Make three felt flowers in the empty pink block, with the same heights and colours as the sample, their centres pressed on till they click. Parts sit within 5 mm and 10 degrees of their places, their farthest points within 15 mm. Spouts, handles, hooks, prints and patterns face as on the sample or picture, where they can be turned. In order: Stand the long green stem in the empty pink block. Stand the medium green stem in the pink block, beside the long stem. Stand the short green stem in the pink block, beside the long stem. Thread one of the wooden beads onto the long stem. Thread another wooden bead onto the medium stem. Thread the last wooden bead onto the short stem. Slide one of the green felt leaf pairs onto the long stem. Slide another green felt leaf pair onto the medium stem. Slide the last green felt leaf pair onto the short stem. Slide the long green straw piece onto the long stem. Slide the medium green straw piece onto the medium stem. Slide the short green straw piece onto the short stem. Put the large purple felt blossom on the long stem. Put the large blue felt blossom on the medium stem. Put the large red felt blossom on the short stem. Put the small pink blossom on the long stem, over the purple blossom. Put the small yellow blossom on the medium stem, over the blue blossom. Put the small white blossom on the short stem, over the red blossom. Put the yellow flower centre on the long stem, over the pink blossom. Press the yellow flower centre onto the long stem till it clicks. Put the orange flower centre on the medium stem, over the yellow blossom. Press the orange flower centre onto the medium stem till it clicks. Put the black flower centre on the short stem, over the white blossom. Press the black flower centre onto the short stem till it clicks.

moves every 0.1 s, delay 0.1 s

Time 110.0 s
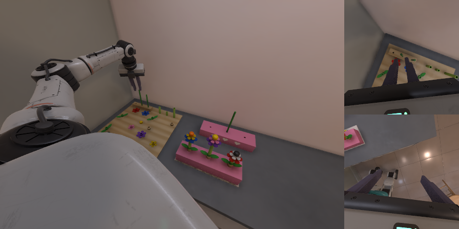C540 R596557227500600500562500422128e592495153 L445595427497594534600500508022e414539337 E551540

L500526510
L500527510
L499523509
L500518507
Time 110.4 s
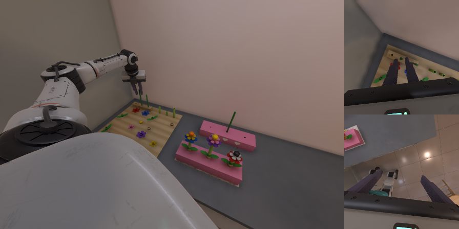C540 R596557227500600500562500422128e592495153 L445606431497594534600500508022e417541339 E551540

L500515505
L500510504
L500506503
L500503501
